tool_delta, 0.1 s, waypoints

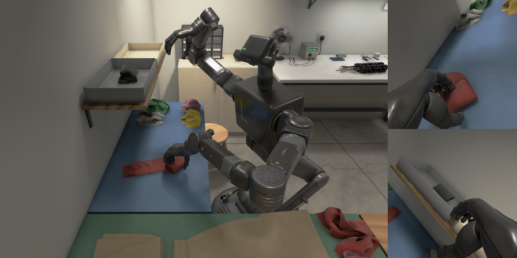R -80 317 1116, -36 92 -16, -85 -39 -36, 62, tips 15 8 124, 21 85 125, 4 85 125, -12 86 121, -27 88 110. L -68 702 799, -9 99 6, 79 11 -60, 51, tips 15 -14 124, 21 -80 125, 4 -80 125, -13 -81 122, -28 -83 109. Base. Camera 1538, 0 55 84, 100 0 0

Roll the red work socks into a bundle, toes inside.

R500500500500500501501i500501499m500500500r500500500l500500499 L500502516500500499499t500500500i500501500m500500500r500501500l500501500 B500500500
